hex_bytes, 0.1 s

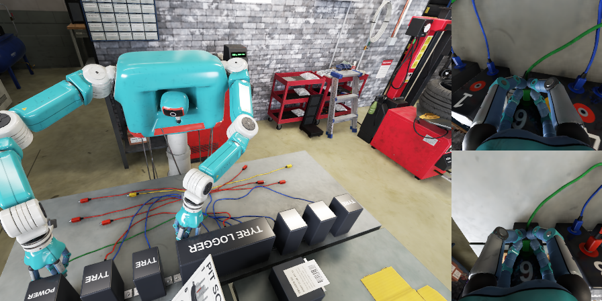R -434 676 296, 6 99 -14, 91 -11 -40, 10, tips 0 -9 120, 8 0 120, 0 14 123, -16 0 123. L -98 676 416, -21 95 -25, 38 31 87, 11, tips 0 9 121, 9 0 120, 0 -15 123, -15 0 123. Base. Camera 1591, 3 60 80, 100 -6 0

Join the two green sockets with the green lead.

8087F87FD800800800FFF800800800800800800800800800800800800800800800800800800FFF80080080080D80080D800800800800800800800800800
